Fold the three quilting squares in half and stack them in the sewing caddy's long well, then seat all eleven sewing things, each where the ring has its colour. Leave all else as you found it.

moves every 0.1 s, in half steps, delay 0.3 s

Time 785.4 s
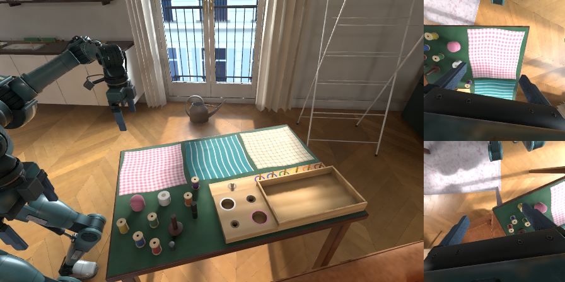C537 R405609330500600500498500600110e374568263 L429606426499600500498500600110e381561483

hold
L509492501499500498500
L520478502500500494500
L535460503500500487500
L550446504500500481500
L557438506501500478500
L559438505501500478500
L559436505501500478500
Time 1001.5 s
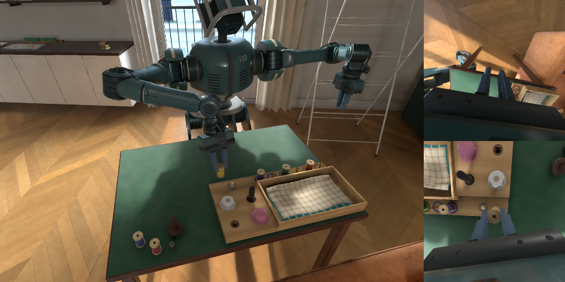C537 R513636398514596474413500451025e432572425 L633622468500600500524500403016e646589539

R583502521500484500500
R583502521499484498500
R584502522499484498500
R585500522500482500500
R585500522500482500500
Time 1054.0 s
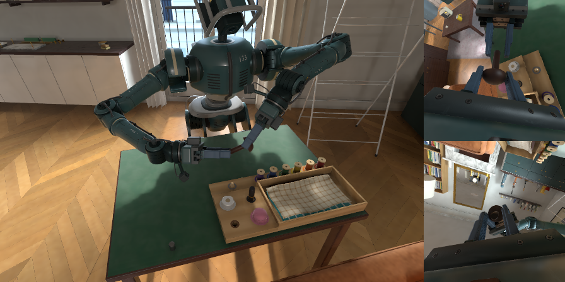C537 R513607383599495490511549586032e406607442 L526605383444570456519563575045e609560461

R483512487486490522500 L499502498497502499500
R485512486484488527500 L498506494496506493500
R487512486484488527500 L497510491494512487500e484500491
R485512482484488527500 L496514487492518482500e478502486
R485512480482488527500 L495518485489520479500
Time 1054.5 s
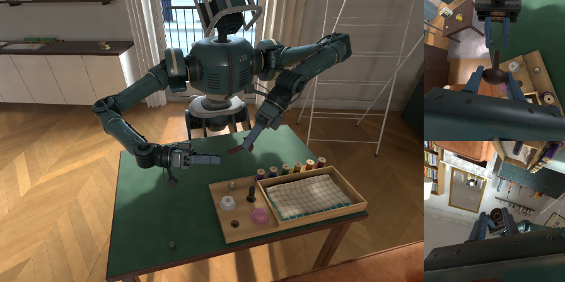C537 R507610379600509496498558582032e406603441 L525605382444570456522564574045e608560461

R485510480482488527500 L494520483489520479500
R485510482484488527500 L494518483489522479500
R483510482484488527500 L496516482490522478500
R485510480484488527500 L496518482489520479500
R485510480484488527500 L494518483489520479500
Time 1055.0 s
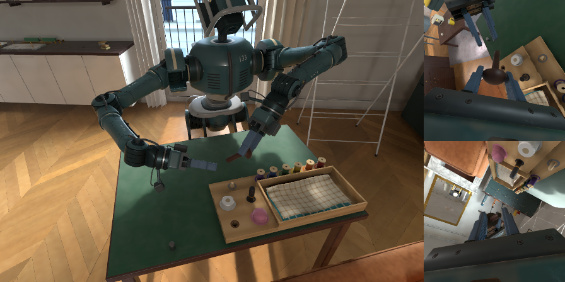C537 R503613375595531503476566571032e410597436 L524610378450576458545564563045e602562456

R485510480482488527500 L494518483489522479500
R483510480482488527500 L496518482489522479500
R483510480483488525500 L496516482489520479500
R482510479483488525500 L494516483489520479500
R482510479484488527500 L494518481489520479500
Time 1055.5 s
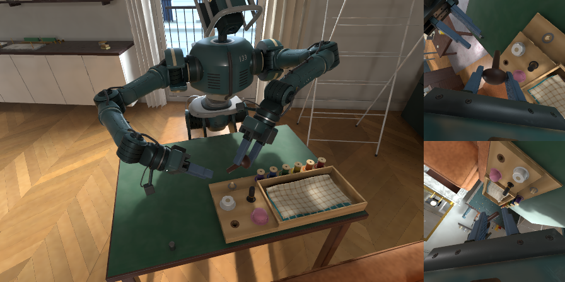C537 R499616369583555506451568555032e416590431 L523615374458581460569558544045e594565452

R484508478482488527500 L495518480490520478500
R483510480482488527500 L496516482489520479500
R481512481484488527500 L496516482489522479500
R480516477484488527500 L495518480489522479500
R475524475482488527500 L495518480489520479500e468504494
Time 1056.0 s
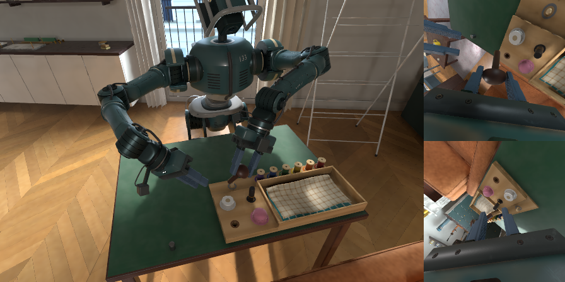C537 R494619363566575504429560537032e423585427 L522619368467585459587545523045e586567449

R472528474481488525500 L496516482489520479500e469500496
R470532472481488525500 L494514483489520479500
R472534474484488527500 L494516481489520479500
R472534474484488527500 L495518480489522479500
R470534472482488527500e511492496 L496518482489522479500
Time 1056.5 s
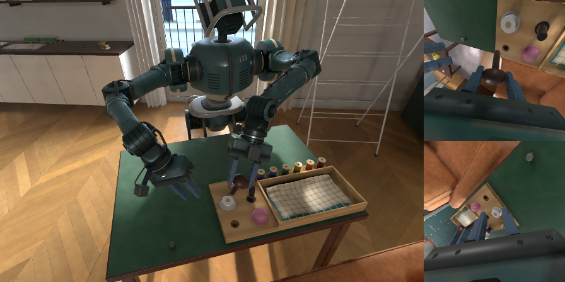C537 R487625357545589496413545519032e428583425 L520624364476586456596526500045e578569447

R470534472482488527500 L497518484490520478500
R472532474481488525500 L497518486492518482500
R472534474482488527500 L496522489494512487500
R473532475484488527500 L497524491496506493500
R475530475484488527500 L497528492
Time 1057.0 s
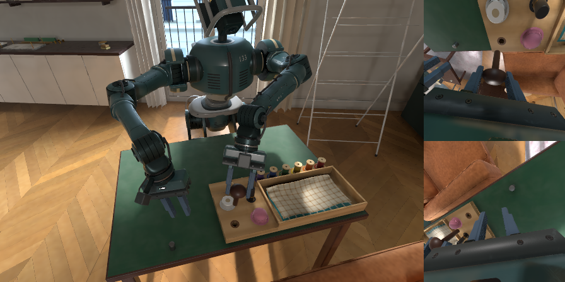C537 R478635348520596482402521501032e431582424 L519629358485586451597504477045e571573446

R478530480486490520500 L498528494
R487534487491496511500 L497530497
R492532494 L497528497
R497524499500500500500 L499524498
R500514500 L500520500
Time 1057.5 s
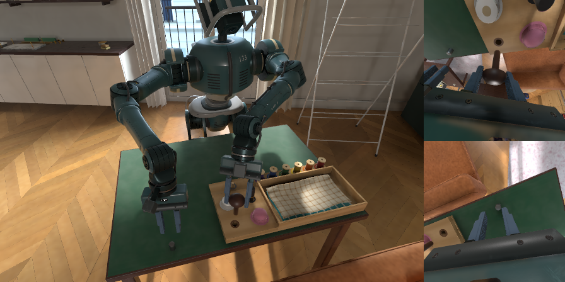C537 R472644342503596471400500491032e433584423 L518637357487585449597500474045e568578445

L500514500
L499508498
R500500500
L500502500
hold
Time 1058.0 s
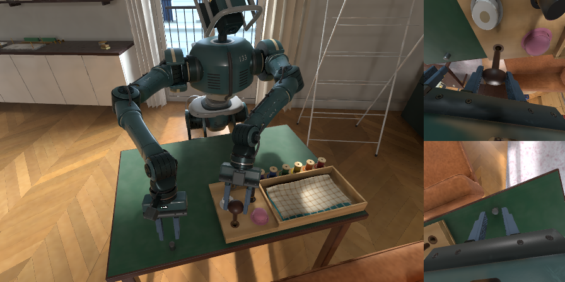C537 R472648342503596471400500491032e433585423 L518641356487585449597500474045e568581445

hold
L500502500
L499504498
L501508496
L501510496
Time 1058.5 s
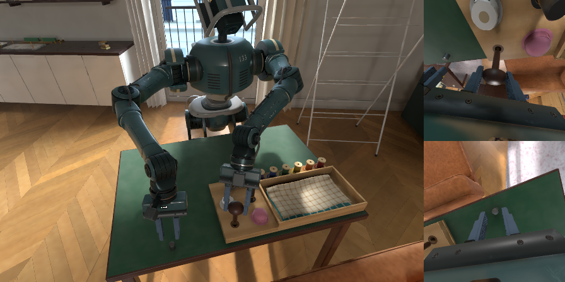C537 R472648342503596471400500491032e433585423 L518642356487585450597500474045e567582445

L499510498
L500510500
L500510500
L500510500
L500508500
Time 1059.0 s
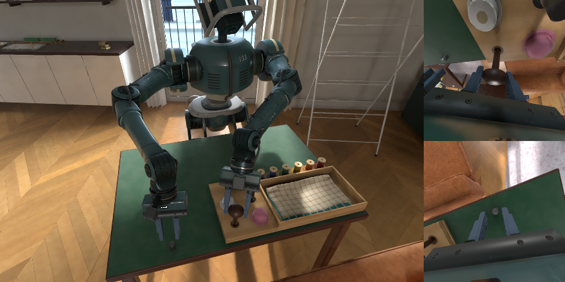C537 R472648342503596471400500491032e433585423 L518645355487585449597500474045e567584445

L500508500
L500506500
L500504500
hold
hold
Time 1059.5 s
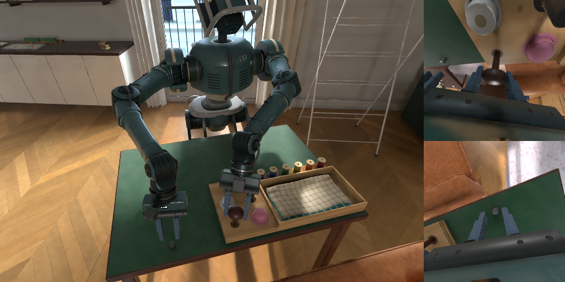C537 R472648342503596471400500491032e433585423 L518647355487585450597500474045e566585445

hold
L500502500
L500504500
L500506500
L500506500
L500506500
L500506500
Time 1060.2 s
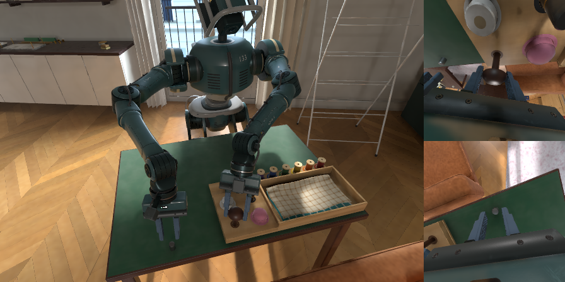C537 R472648342503596471400500491032e433585423 L518648355487585450597500474045e566586444

L500504500
L500502500
hold
hold
R500506500 L500502500500500500517
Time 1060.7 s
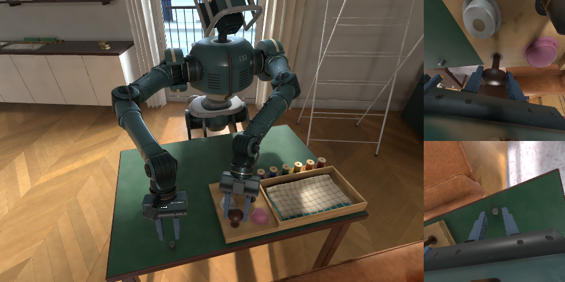C537 R472648342503596471400500491032e433585423 L518649355487585449597500474045e566586444

R500514500
R500522500
R500526500
R502528499
R502528499 L500498500
R500526500 L500494500
R498520501 L500486500e501486502
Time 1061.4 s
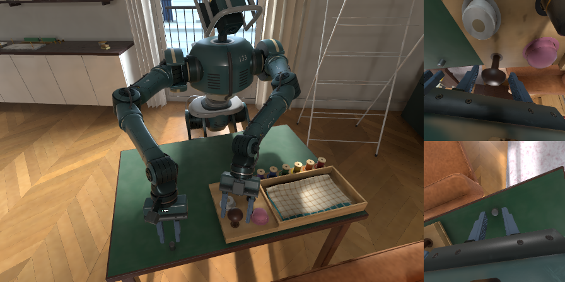C537 R472653342503596471400500491032e434588422 L518649355487585449597500474062e566587444

R501518502 L500478500e501478504
R501516502 L500472500
R500512500 L501470502
R499508498 L502470506
L508466512
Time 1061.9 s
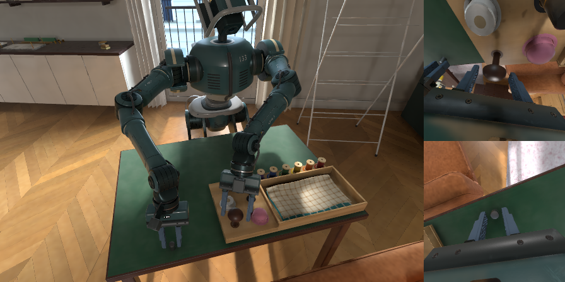C537 R472659342503596471400500491032e434591422 L518646355487585449597500474062e566583445

R500500500 L514462523
L522454535
L529452547
L538458555500502500500e567438524
L542468555e567446528
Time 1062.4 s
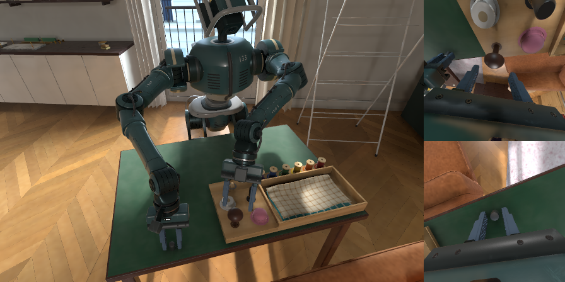C537 R472661342503596471400500491032e435591422 L520636359487585449597500474062e575573446

L550476559500502500500e570454531
L557486561500504500500e574462536
L559490562502504499500e570468540
L559492562502504499500e569474542
L557492563500504500500e569480547
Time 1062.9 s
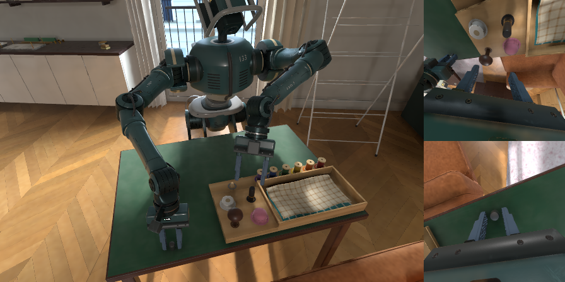C537 R472660342503596471400500491032e435591422 L534626376485585449596500472062e594559454

L557490561500504500500e565484550
L558490560502504499500e564486552
L558490560502504499500e563490557
L559492562502504499500e560496560
L559492562501504497500e560500564
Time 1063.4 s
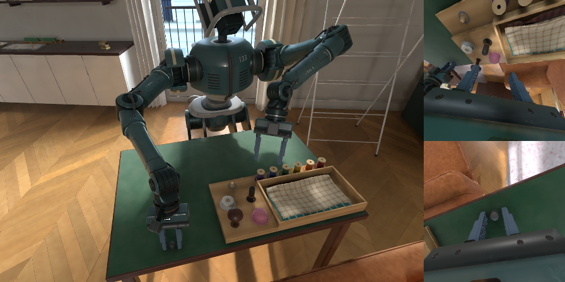C537 R472660342503596471400500491032e435591422 L550623394483585450595500469062e613553468

L559490562e559504569
L559490562500504500500e557510574
L558490560
L558490560502504499500
L559490562502504499500
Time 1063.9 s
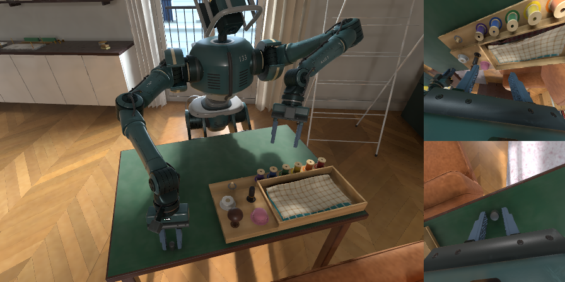C537 R472660342503596471400500491032e435591422 L566621412482585451594500465062e630554487

L559490562e550558586
L561490562499502498500e543564589
L560492560501504497500
L553492556502504499500
L546492548
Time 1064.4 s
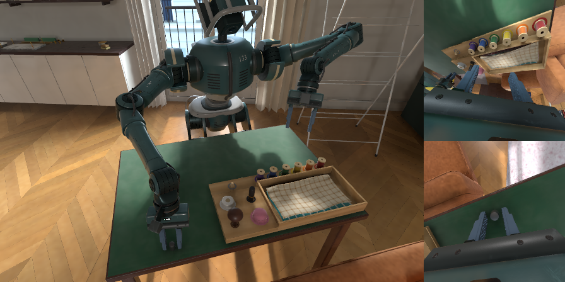C537 R472661342503596471400500491032e435591422 L580618427480585451593500463062e644566511

L535494535500502500500
L525496523
L513498513
hold
hold
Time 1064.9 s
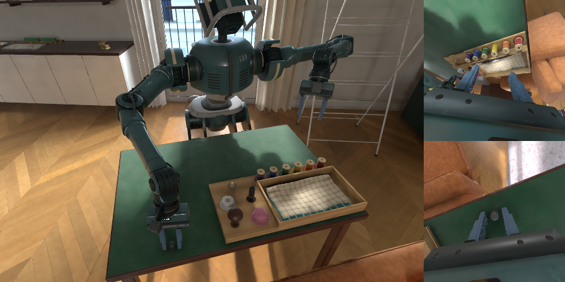C537 R472660342503596471400500491032e435591422 L592616440478585452592500460062e647580528

R500500500500500500497
hold
R500500500500500500497
hold
R500500500500500500497
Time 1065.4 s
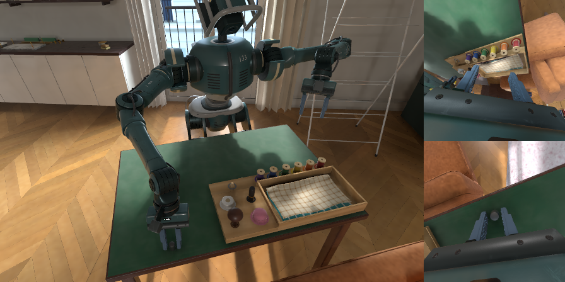C537 R472660342503596471400500491029e435591422 L593616441479585452592500460062e647580529

hold
R500500500500500500497
hold
R500500500500500500497
hold
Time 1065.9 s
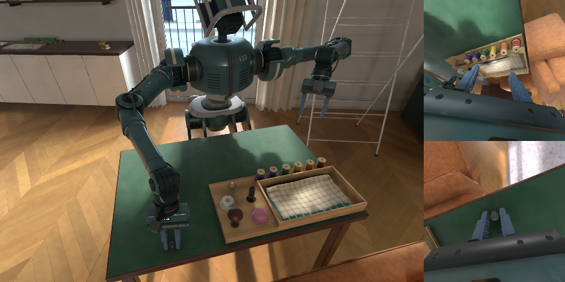C537 R472660342503596471400500491020e435591422 L593616441479585452592500460062e647580529

R500500500500500500497
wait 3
R500490500
R500478500
R500464500
R501456502
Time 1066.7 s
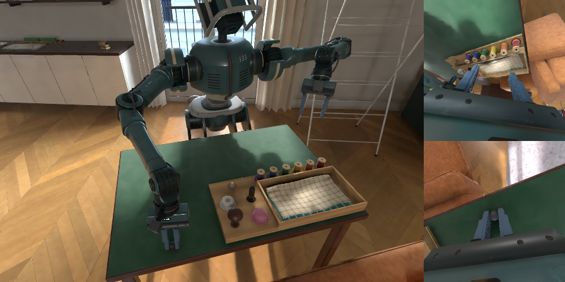C537 R472660342503596471400500491017e435591422 L593616441479585452592500460062e647580529

R502458506
R508462516500498500500
R519472542500492500500
R529482566500490500500
R533486580500488500500e460474520
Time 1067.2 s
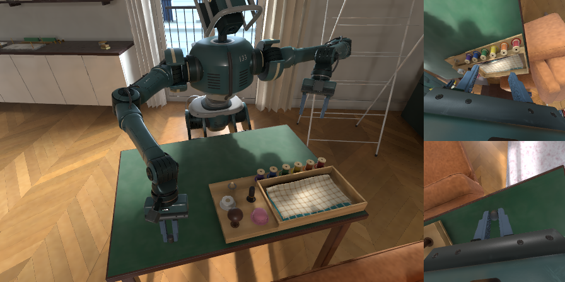C537 R473649344503596471400500491017e432586423 L593616441479585452592500460062e647580529

R535490583500488500500
R536492583502488499500
R540494581502486499500 L500500500
R546496575502486499500
R552500571502484499500
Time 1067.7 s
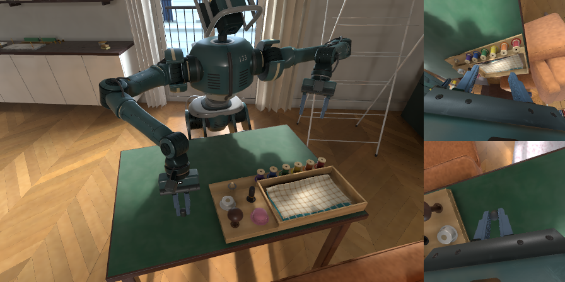C537 R482646365506595471402500480017e421580428 L593616441479585452592500460062e647580529

R557502567500482500500
R558502567499482498500
R558504565502482499500e520490491
R558506565502482499500
R555504557500484500500
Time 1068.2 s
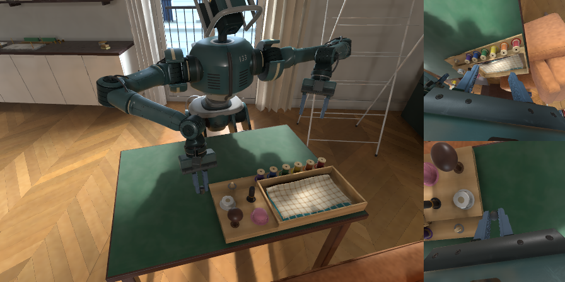C537 R497645387511595472407500463017e422579428 L593616441479585452592500460062e647580529

R550506547500486500500
R538510531502490499500
R528510520
R524510515499496498500
R525512513
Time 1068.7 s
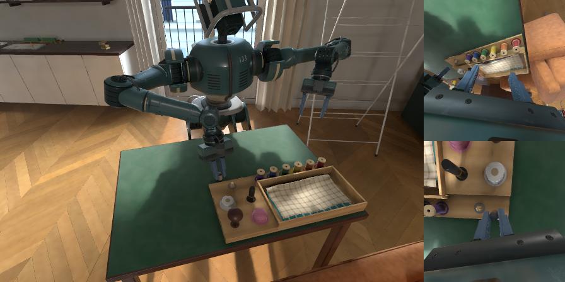C537 R509647399514596474412500452017e430578425 L593616441479585452592500460062e647581529

R522512509500496500500
R520510508
R513506506500498500500
R510504505
hold
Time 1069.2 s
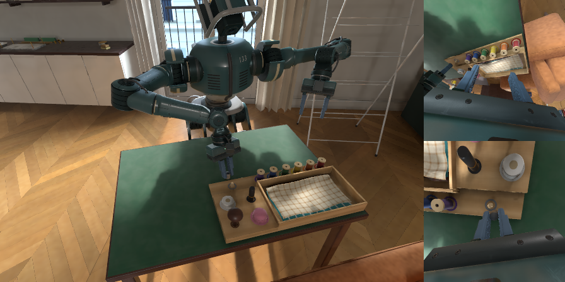C537 R516650402515596474414500449017e435580422 L593616441479585452592500460062e647581529

hold
hold
R501502497
R502504493
R504504488
R506504485
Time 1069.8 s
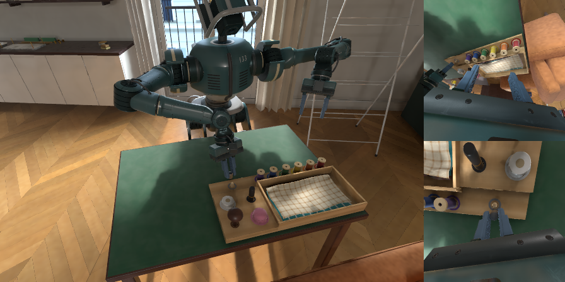C537 R517651403515595474414500449017e436580422 L593616441479585452592500460062e647581529

R506506487
R505506490
R504506492
R501506497
R500508500
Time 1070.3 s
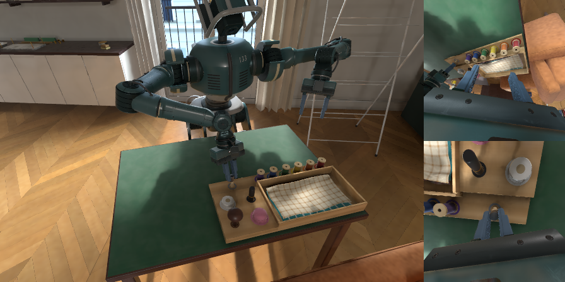C537 R518652400515596475414500449017e438581421 L593616441479585452592500460062e647581529

R500510500
R500508500
R500506500
R500506500
hold
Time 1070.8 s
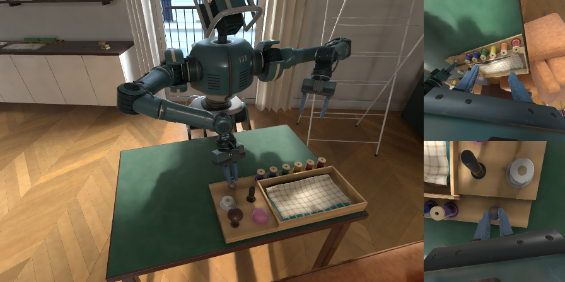C537 R519655399515596474414500449017e439583421 L593616441479585452592500460062e647581529

R500502500
hold
hold
hold
R500502500
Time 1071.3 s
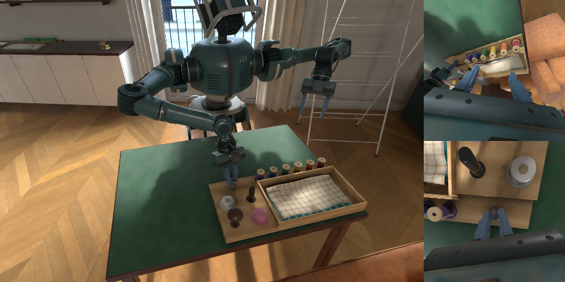C537 R519656399515596474414500449017e439583421 L593616441479585452592500460062e647581529

R500504500
R500506500e502496499
R500508500
R500508500
R500510500
R500506500
R500504500
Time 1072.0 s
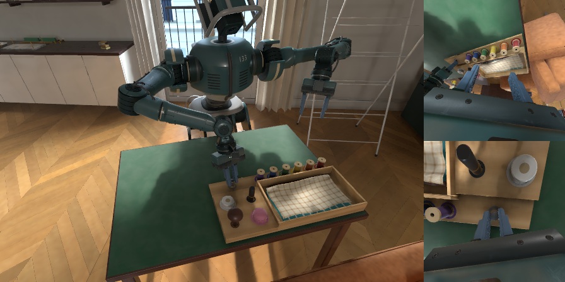C537 R519657399515595474414500449017e439583421 L593616441479585452592500460062e647581529

hold
hold
hold
R500500500500498500519
hold
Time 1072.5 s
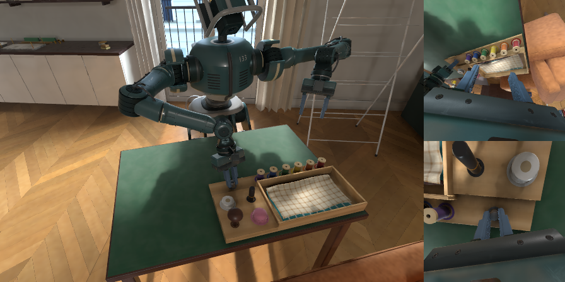C537 R519658399515595474414500449017e439584421 L593616441479585452592500460062e647581529

hold
hold
hold
hold
R500496500
